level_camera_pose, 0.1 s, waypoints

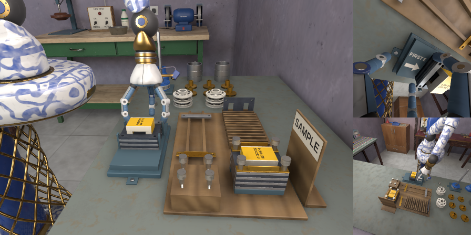R -94 305 591, -3 97 -25, -9 -25 -96, 98, tips 0 -58 146, 49 28 146, -49 28 147. Base. Camera 355, -2 47 88, 100 3 0
R476576398497597475491475404098t500500500i500500500m500500500 B500500500

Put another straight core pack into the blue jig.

R476576397497597475491475404094t500502500i497498500m503498500
